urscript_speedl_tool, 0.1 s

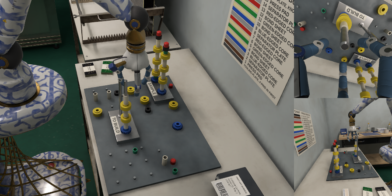R -14 663 799, 0 100 -1, -16 1 99, 63, tips 0 -39 146, 35 20 147, -33 19 147. Base. Camera 913, 3 67 74, 100 -4 0

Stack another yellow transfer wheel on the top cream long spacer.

speedl(in_tool([-0.158, 0.143, 0.091, -0.03, -0.01, -0.59]), a=5)
rq_move(140)
set_thumb([0.000, 0.000, 0.000])
set_index([0.000, 0.000, 0.000])
set_middle([0.000, 0.000, 0.000])
set_base([0.000, 0.000, 0.00])
